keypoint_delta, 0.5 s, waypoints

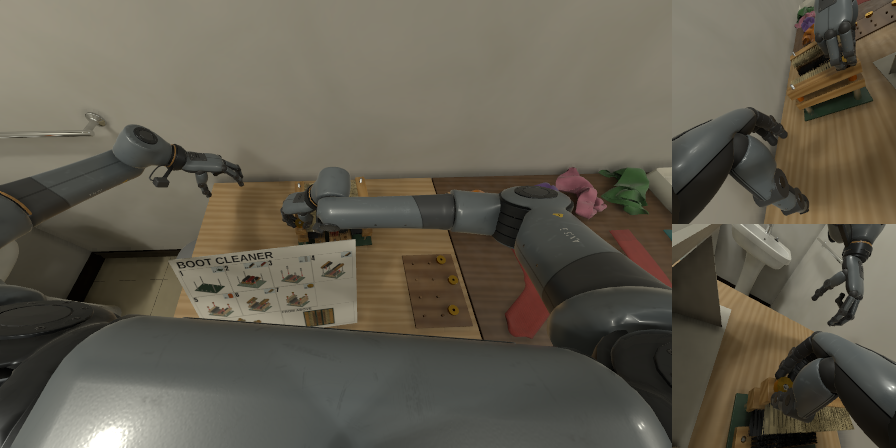R -109 586 339, 0 100 0, -95 0 32, 18, tips 16 29 123, 25 62 124, 6 66 123, -14 43 56. L -346 550 450, 0 100 0, -85 0 -52, 82, tips 17 2 124, 28 -96 125, 6 -96 125, -13 -41 66. Base. Head 4 60. Camera 742, 0 87 50, 100 0 0

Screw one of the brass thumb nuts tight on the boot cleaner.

R500500504484500500517500500t507534485i499485494m500485494r500500500 L500501501496499497503499501t500500500i500500500r500500500 B500500500
